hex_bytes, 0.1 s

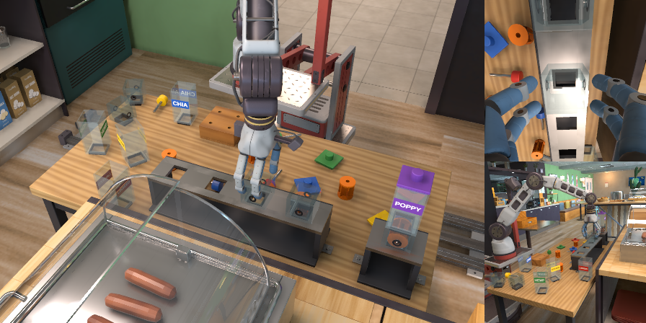R 25 708 768, -1 100 0, -41 0 -91, 67, tips 18 -41 146, 18 41 147, -18 41 146, -18 -41 147. Base. Camera 865, -1 65 76, 100 1 0

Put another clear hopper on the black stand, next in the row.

7AD7D279B800800800797800800800800800800800800800800800800800800800
